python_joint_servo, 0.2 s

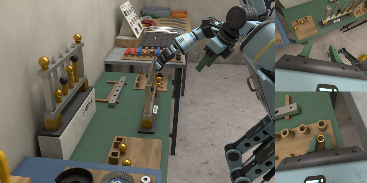R joints 115 56 -124 74 62 -17 48, 665 -474 21, 68 0 -74, 0 -100 0, 21. L joints 154 85 -86 126 -67 91 -167, 381 339 396, 41 -29 -86, -57 -82 1, 56. Torso joints 406. Base. Camera 495 1244 718, 12 -89 -44, -99 -14 0
right.servo_j([1.999, 0.977, -2.163, 1.296, 1.078, -0.304, 0.840])
right.gripper.move(0.021)
left.servo_j([2.693, 1.479, -1.497, 2.206, -1.169, 1.585, -2.906])
left.gripper.move(0.056)
torso.move(0.406)
base.move(0.000, 0.000, 0.000)

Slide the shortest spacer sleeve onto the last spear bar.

right.servo_j([2.022, 1.019, -2.107, 1.353, 1.103, -0.372, 0.782])
right.gripper.move(0.000)
left.servo_j([2.692, 1.480, -1.498, 2.207, -1.169, 1.584, -2.906])
